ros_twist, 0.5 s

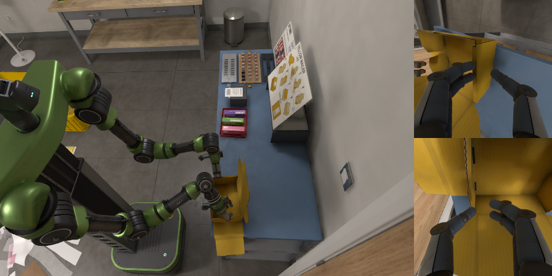R 600 -29 916, 38 8 -92, -21 98 0, 23, tips 0 -21 145, 12 19 146, -12 19 146. L 539 175 879, 11 -53 -84, -5 84 -54, 27, tips 0 22 145, 12 -23 146, -12 -22 146. Base. Camera 620 -424 2155, -10 54 -83, 100 4 -9

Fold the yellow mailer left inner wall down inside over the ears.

right_twist: {linear: {x: 0.007, y: -0.034, z: -0.010}, angular: {x: 0.00, y: 0.00, z: 0.00}}
right_gripper: {position: 0.023}
right_thumb: {thumb_x: 0.000, thumb_y: 0.000, thumb_z: 0.000}
right_index: {index_x: 0.000, index_y: 0.000, index_z: 0.000}
right_middle: {middle_x: 0.000, middle_y: 0.000, middle_z: 0.000}
left_twist: {linear: {x: 0.000, y: -0.001, z: 0.000}, angular: {x: 0.00, y: 0.00, z: 0.00}}
left_gripper: {position: 0.012}
left_thumb: {thumb_x: 0.000, thumb_y: 0.000, thumb_z: 0.000}
left_index: {index_x: 0.000, index_y: 0.003, index_z: 0.000}
left_middle: {middle_x: 0.000, middle_y: 0.000, middle_z: 0.000}
cmd_vel: {linear: {x: 0.000, y: 0.000}, angular: {z: 0.000}}
